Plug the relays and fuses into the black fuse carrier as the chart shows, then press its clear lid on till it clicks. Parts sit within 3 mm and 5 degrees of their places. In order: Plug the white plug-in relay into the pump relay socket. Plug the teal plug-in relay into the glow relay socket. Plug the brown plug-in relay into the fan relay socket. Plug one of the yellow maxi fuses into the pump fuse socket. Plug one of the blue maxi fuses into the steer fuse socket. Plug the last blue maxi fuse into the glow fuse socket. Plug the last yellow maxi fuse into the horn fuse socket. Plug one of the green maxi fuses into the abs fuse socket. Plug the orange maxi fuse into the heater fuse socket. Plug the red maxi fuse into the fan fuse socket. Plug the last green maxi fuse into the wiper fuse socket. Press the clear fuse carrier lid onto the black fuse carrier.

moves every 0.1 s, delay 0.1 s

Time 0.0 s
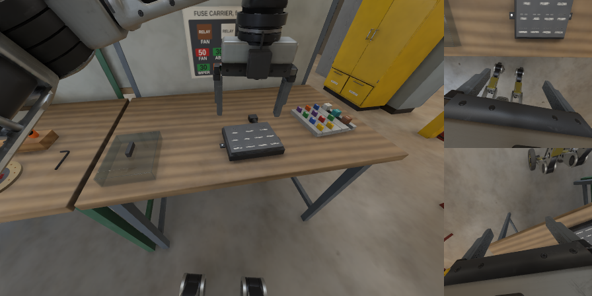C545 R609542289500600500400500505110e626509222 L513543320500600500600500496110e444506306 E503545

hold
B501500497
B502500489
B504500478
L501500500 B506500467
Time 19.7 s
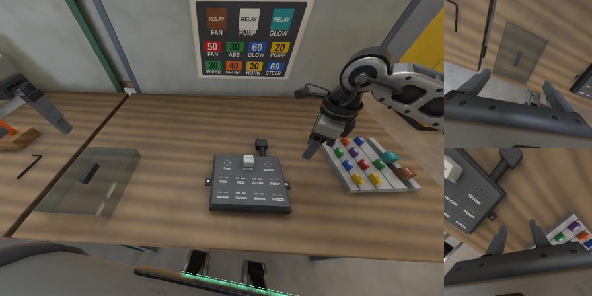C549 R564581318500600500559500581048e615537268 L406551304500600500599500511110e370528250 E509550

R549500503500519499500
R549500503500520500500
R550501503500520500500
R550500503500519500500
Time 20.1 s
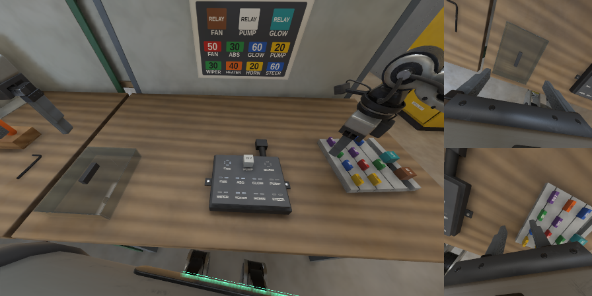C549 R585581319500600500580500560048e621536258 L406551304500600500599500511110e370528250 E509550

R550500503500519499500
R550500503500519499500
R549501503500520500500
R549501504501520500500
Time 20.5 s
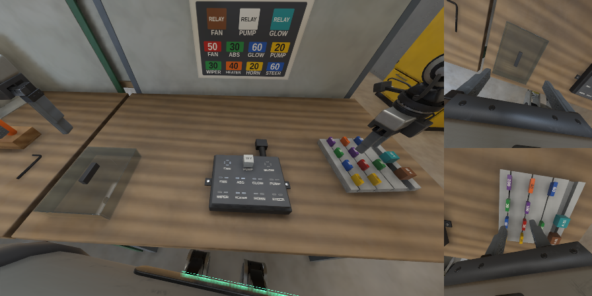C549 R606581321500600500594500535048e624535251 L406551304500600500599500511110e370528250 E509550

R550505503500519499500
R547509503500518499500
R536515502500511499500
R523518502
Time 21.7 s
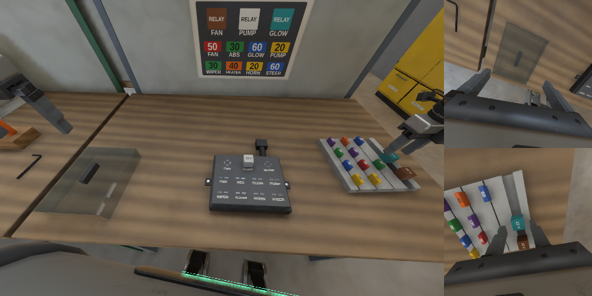C549 R634590322500600500600500503048e624537251 L406551304500600500599500511110e371528250 E509550

R500515500
hold
R500502500
hold
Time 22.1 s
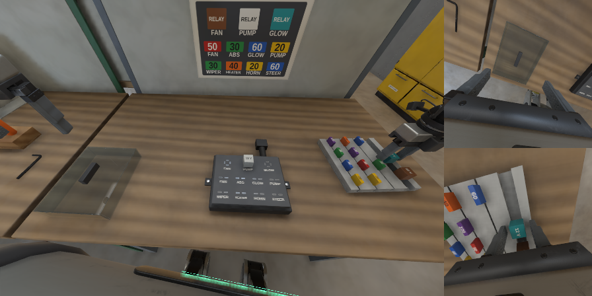C549 R634597322500600500600500503048e623539251 L406551304500600500599500511110e370528250 E509550

R500500500500500500460
R500500500500500500460
R500500500500500500470
hold
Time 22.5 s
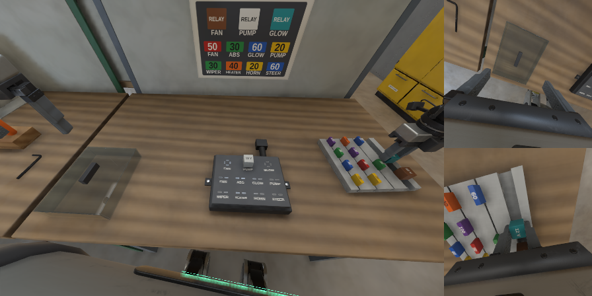C549 R634597322500600500600500503027e623539251 L406551304500600500599500511110e370528250 E509550

R499491500
R499477500
R492466500501498500500e503485497
R479462498500493500500e503484496
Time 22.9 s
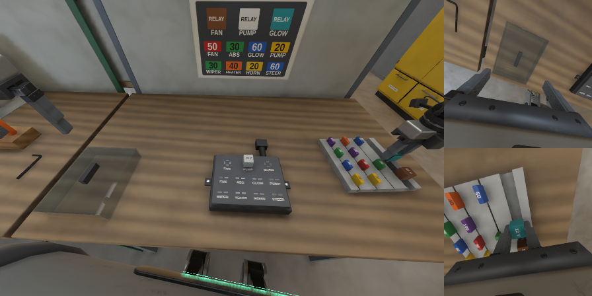C549 R633593322500600500600500504027e624538251 L406551304500600500599500511110e370528250 E509550

R468468497500488500500e502490498
R461480497499484500500
R459490497499482500500
R458495497500481500500
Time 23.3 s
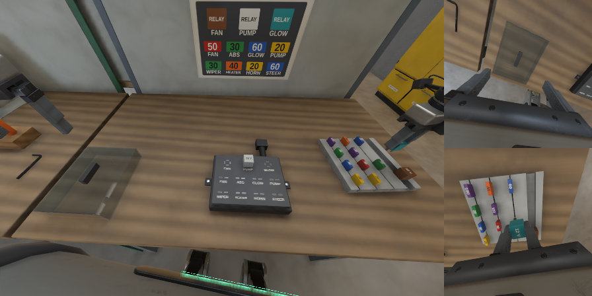C549 R621580321500600500598500519027e625533250 L406551304500600500599500511110e371528250 E509550

R458498497500481501500
R458500497500481501500
R458500497500481500500
R458500497500481500500
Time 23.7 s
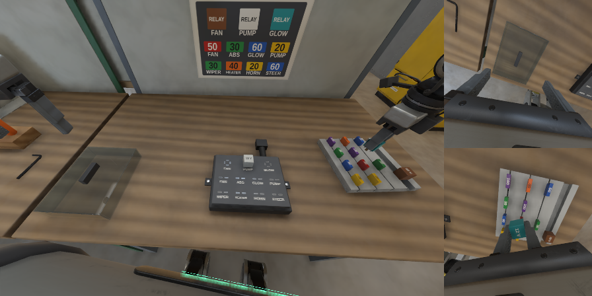C549 R603578320500600500589500546027e624534251 L406551304500600500599500511110e370528250 E509550

R458500497499481500500
R459500497499481500500
R459500497500481501500
R458500497500481501500
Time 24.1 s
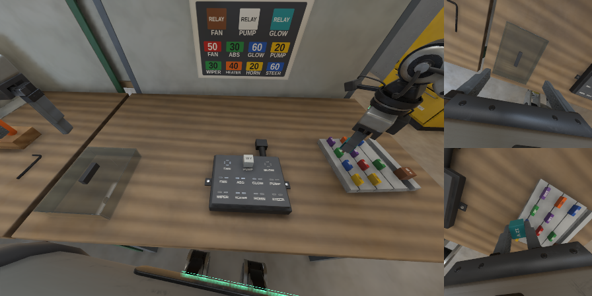C549 R586578319501600500572500569027e621535257 L406551304500600500599500511110e370528250 E509550

R458500496500481500500
R459500497500481500500
R459500497500481500500
R458500497500481500500
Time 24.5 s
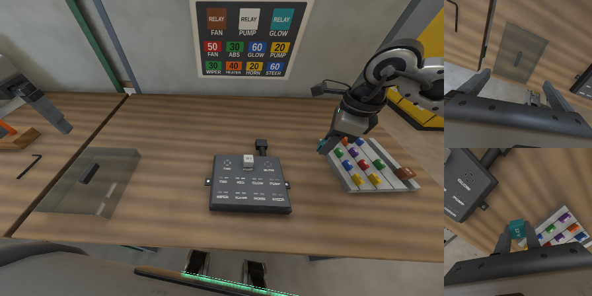C549 R568578317500600500550500587027e616536266 L406551304500600500599500511110e370528250 E509550

R458501497500481501500
R458502497500481501500
R459505497500482500500e478500523
R459509497500482500500
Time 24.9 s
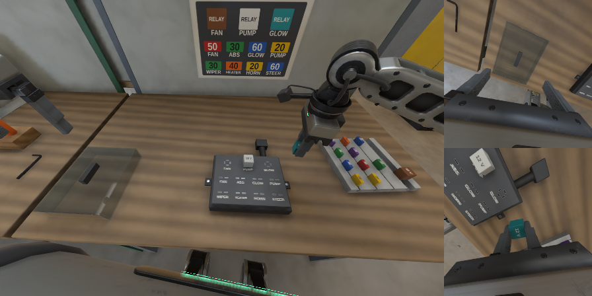C549 R550579316500600500523500597027e608538276 L406551304500600500599500511110e370528250 E509550

R465515497500486500500
R476522498
R487519499500499501500
R495509499
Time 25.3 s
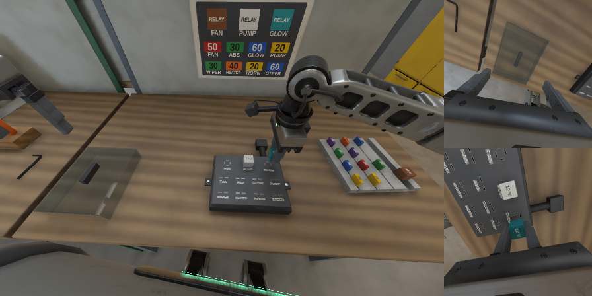C549 R535585315501600500505500600027e599540283 L406551304500600500599500511110e371528250 E509550

hold
R500500500
hold
R500501500
R500504500
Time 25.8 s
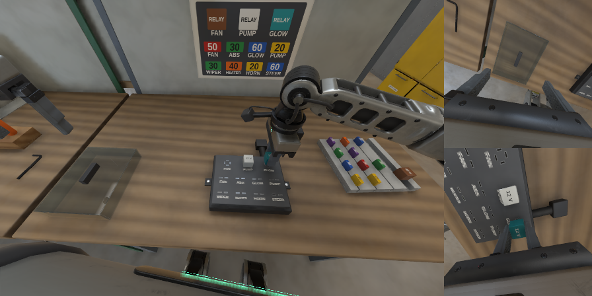C549 R534588315500600500505500600027e599542283 L406551304500600500599500511110e370528250 E509550

R500507500
R501509500
R501508500
hold
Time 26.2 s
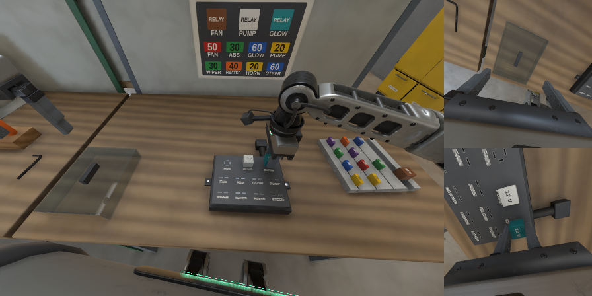C549 R534590315500600500505500600027e599543283 L406551304500600500599500511110e370528250 E509550

hold
hold
R500508500
R500512500
R500514500
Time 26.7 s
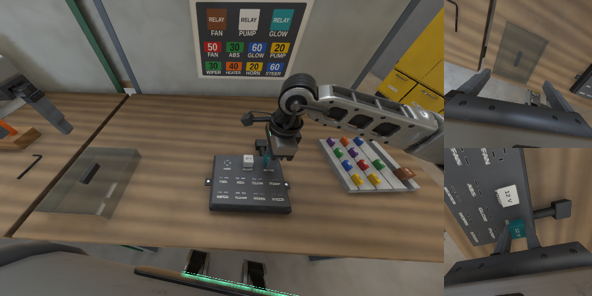C549 R534591315500600500505500600027e599543283 L406551304500600500599500511110e370528250 E509550

R500515500
R500506500
R500499500
R500498500
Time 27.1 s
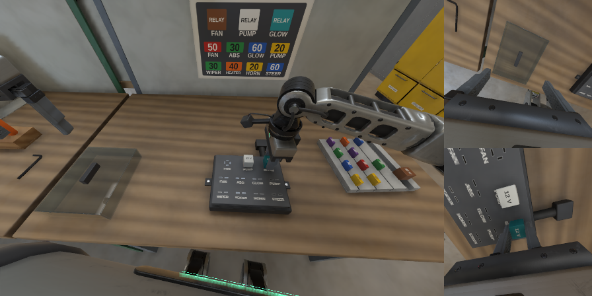C549 R534592315500600500505500600027e599544283 L406551304500600500599500511110e370528250 E509550

hold
hold
hold
R500497500500500500521
hold
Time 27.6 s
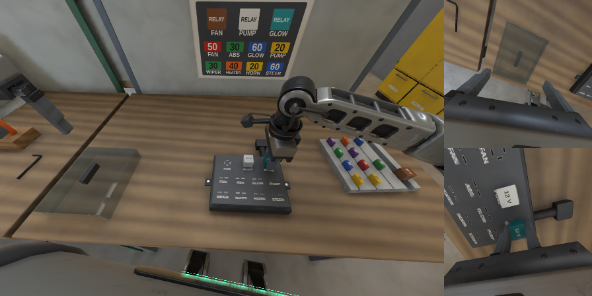C549 R534592314500600500505500600027e599544283 L406551304500600500599500511110e370528250 E509550

hold
R500501500
R501499500
R507486499500501500500
R516472499500504500500
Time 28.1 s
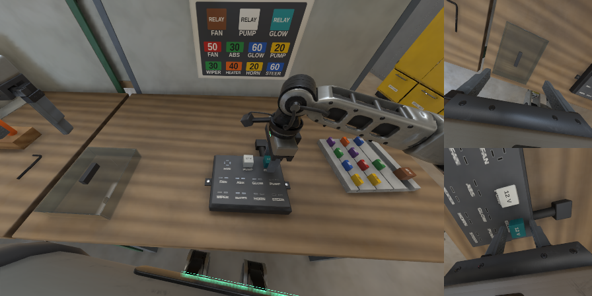C549 R534591315500600500505500600048e599543283 L406551304500600500599500511110e370528250 E509550

R529475498500511500500
R538486497500517500500
R543494497500519500500
R543498497500520500500
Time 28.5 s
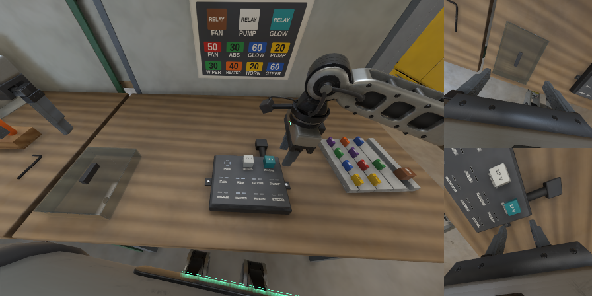C549 R545582314500600500519500598048e607539277 L406551304500600500599500511110e370528250 E509550

R543500497500520500500
R543500497499519499500
R543500497499519499500
R543500497500520500500
